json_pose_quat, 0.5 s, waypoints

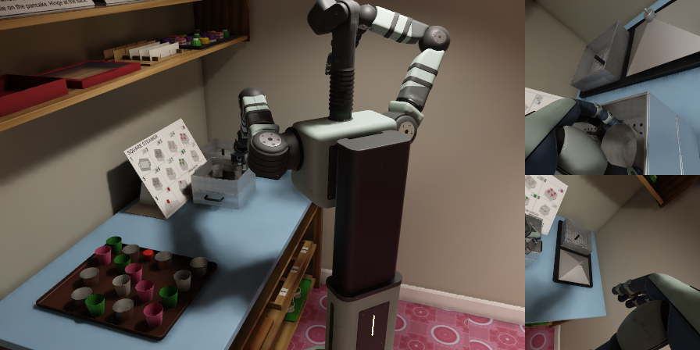R 402 -204 517, -1 0 -100, 100 0 -1, 81, tips 13 -10 103, 18 89 104, 3 90 105, -11 90 102. L 662 74 106, 1 0 -100, -100 -1 -1, 50, tips 13 -8 104, 20 -71 105, 6 -71 106, -9 -33 56. Base. Camera -957 675 863, 84 -36 -42, -41 -91 -3
{"right": {"position": [0.402, -0.204, 0.517], "rotation": [0.005, -0.707, -0.707, 0.002], "gripper": 0.081, "thumb": [0.013, -0.010, 0.103], "index": [0.018, 0.089, 0.104], "middle": [0.003, 0.090, 0.105], "ring": [-0.011, 0.090, 0.102]}, "left": {"position": [0.662, 0.074, 0.106], "rotation": [0.005, -0.709, 0.705, -0.002], "gripper": 0.050, "thumb": [0.013, -0.008, 0.104], "index": [0.020, -0.071, 0.105], "middle": [0.006, -0.071, 0.106], "ring": [-0.009, -0.033, 0.056]}, "base": [0.000, 0.000, 0.000]}

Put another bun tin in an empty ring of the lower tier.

{"right": {"position": [0.401, -0.204, 0.517]}, "left": {"position": [0.661, 0.074, 0.110], "gripper": 0.060, "thumb": [0.013, -0.002, 0.105], "index": [0.020, -0.075, 0.105], "middle": [0.005, -0.076, 0.106], "ring": [-0.009, -0.033, 0.055]}}
